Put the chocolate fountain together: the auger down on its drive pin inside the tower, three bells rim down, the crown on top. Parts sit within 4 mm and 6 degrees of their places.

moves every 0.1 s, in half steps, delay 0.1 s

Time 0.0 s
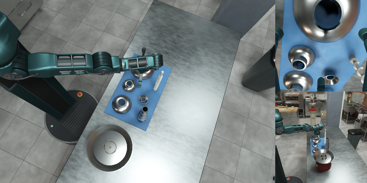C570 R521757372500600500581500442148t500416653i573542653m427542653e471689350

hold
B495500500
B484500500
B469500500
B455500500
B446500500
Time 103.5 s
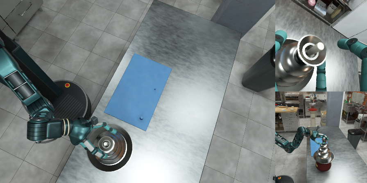C570 R477689258569553450450485415075t500423651i538522652m486508653e403710301

Rt500502501
Rt500502501
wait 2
R491496500t500523500i507504501m468518500
R479490500t500517500i512507500m465520500
R464488512t500507499i516509500m462522499
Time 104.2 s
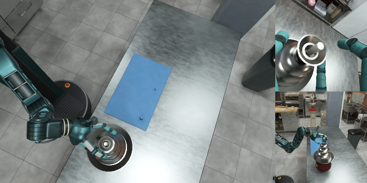C570 R476689258569553450450485415076t500436653i541524653m476514654e403710301

R450490525498500499500t500490499i517510500m472516498
R439494537t500485500i517510500m478513499
R431496540497500496500t500483500i516509500m481511499
R420498534493500492500t500486501i515508500m484509500
R411500525492500489500m490506499
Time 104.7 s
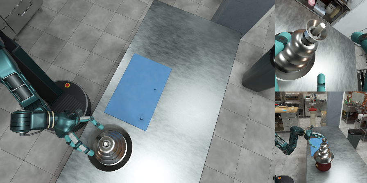C570 R461687265570550449450484415135t500424653i566538653m434538653e395717301

R416502516492498489500t500494500
R430502507494498490500t500496499
R449502502495500493500t500498499
R468500501
R486500501
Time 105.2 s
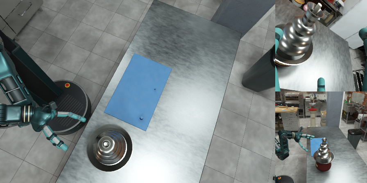C570 R442687268575540447449483416148t500415652i573542653m427542652e382724300

hold
hold
hold
hold
hold
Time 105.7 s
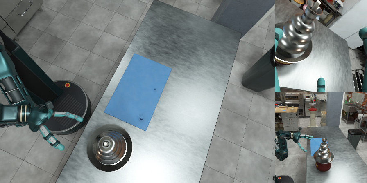C570 R441687268574540447449483416148t500416652i573542653m427542652e382724300

hold
hold
hold
hold
hold
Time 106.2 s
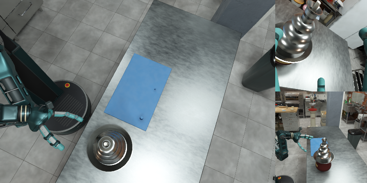C570 R441687268574540447449483416148t500416652i573542653m427542652e382724300

done
